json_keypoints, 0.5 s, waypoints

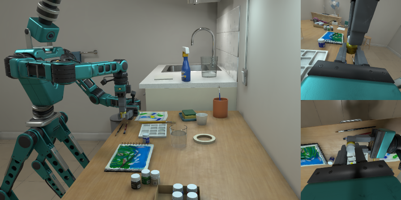R 480 -91 122, 0 0 -100, -9 100 0, 27. L 480 -92 82, -10 -100 0, -100 10 0, 28. Camera 796 -1256 451, -15 96 -24, 99 14 -5
{"right": {"points": [480.0, -91.3, 241.8, 481.7, -114.2, 121.7, 477.4, -67.7, 121.9]}, "left": {"points": [491.4, 27.2, 81.9, 456.0, -90.0, 81.8, 503.6, -94.6, 81.8]}}

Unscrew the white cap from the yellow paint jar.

{"right": {"points": [480.6, -91.0, 246.6, 488.1, -97.9, 126.6, 472.9, -84.9, 126.6]}, "left": {"points": [499.1, 26.0, 81.7, 468.9, -90.6, 81.9, 489.1, -94.0, 81.9]}}
